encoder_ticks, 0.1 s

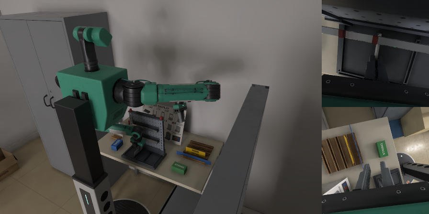R joints 85 55 -109 111 83 -93 -28, 458 -345 351, -27 -30 -92, -96 11 25, 22. L joints 16 8 -76 89 4 -92 73, 334 -29 69, 19 18 -97, -1 -98 -18, 3. Torso joints 922. Base. Camera -706 -856 1149, 76 44 -48, 49 -87 -4
3017,2673,807,3311,2993,989,1728,22,2226,2140,1188,3062,2091,1000,2874,3,922,0,0,2048

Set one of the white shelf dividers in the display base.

3017,2673,808,3311,2993,989,1727,22,2222,2153,1197,3075,2099,1030,2872,0,922,0,0,2048
